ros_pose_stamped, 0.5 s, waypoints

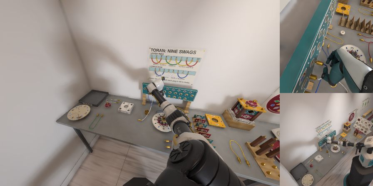R 431 -688 157, 58 -14 -80, -78 -38 -50, 5, tips 18 33 107, 18 62 108, 6 43 73, -10 40 65, -21 38 57. Base. Head -45 35. Camera 57 -69 717, 58 -58 -58, -71 -71 0
pose: {position: {x: 0.4314, y: -0.6885, z: 0.1572}, orientation: {x: -0.776, y: 0.547, z: -0.292, w: 0.114}}
gripper: {position: 0.0047}
thumb: {thumb_x: 0.0177, thumb_y: 0.0327, thumb_z: 0.1067}
index: {index_x: 0.0180, index_y: 0.0617, index_z: 0.1083}
middle: {middle_x: 0.0063, middle_y: 0.0431, middle_z: 0.0733}
ring: {ring_x: -0.0098, ring_y: 0.0404, ring_z: 0.0646}
little: {little_x: -0.0213, little_y: 0.0383, little_z: 0.0575}
base: {forward: 0.0000, left: 0.0000, turn_left: 0.000}
head: {pan: -0.784, tilt: 0.610}

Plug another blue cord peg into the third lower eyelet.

pose: {position: {x: 0.4310, y: -0.6893, z: 0.1575}, orientation: {x: -0.778, y: 0.544, z: -0.293, w: 0.115}}
gripper: {position: 0.0000}
thumb: {thumb_x: 0.0177, thumb_y: 0.0375, thumb_z: 0.1067}
index: {index_x: 0.0194, index_y: 0.0506, index_z: 0.1079}
middle: {middle_x: 0.0063, middle_y: 0.0433, middle_z: 0.0736}
ring: {ring_x: -0.0098, ring_y: 0.0404, ring_z: 0.0659}
little: {little_x: -0.0212, little_y: 0.0388, little_z: 0.0583}
base: {forward: 0.0001, left: 0.0003, turn_left: 0.000}
